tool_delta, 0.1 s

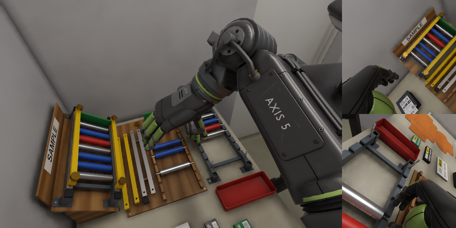R 71 711 573, -3 99 11, 29 12 -95, 29, tips 15 25 125, 24 68 126, 6 69 126, -10 40 66, -21 40 59. L -9 323 266, 0 100 0, 100 0 3, 96, tips 15 12 123, 21 -106 124, 4 -106 125, -13 -107 122, -28 -104 102. Base. Camera 782, -5 70 72, 100 6 0

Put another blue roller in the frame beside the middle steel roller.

R448503497500500500499t500500500i500500500m500500500r500500500l500499501 L500500500500500500500
